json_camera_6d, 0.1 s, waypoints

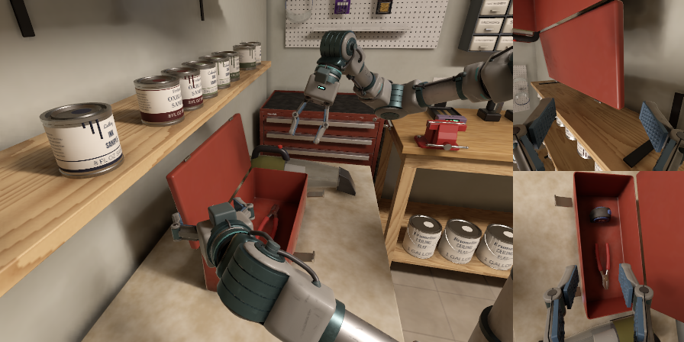R 118 -90 722, -34 94 10, -92 -35 17, 50. L -86 71 526, -39 -23 89, -92 21 -34, 96. Camera 570, -2 -88 -48
{"right": {"position": [0.118, -0.090, 0.722], "rotation": [-0.198, 0.029, -0.980, -0.919, -0.352, 0.175], "gripper": 0.050}, "left": {"position": [-0.086, 0.071, 0.526], "rotation": [0.111, 0.949, 0.294, -0.916, 0.213, -0.341], "gripper": 0.096}}

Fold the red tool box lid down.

{"right": {"position": [0.102, -0.064, 0.702], "rotation": [-0.178, 0.127, -0.976, -0.944, -0.303, 0.132], "gripper": 0.050}, "left": {"position": [-0.115, 0.096, 0.560], "rotation": [0.087, 0.950, 0.299, -0.905, 0.200, -0.375], "gripper": 0.096}}
